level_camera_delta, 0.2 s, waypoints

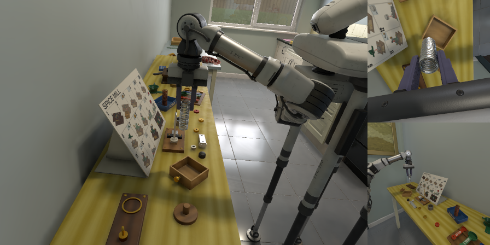R 28 284 636, 1 100 0, 100 -1 -4, 29. Camera 1402, 4 48 88, 100 -8 0

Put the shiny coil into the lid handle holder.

R492491550500498500471
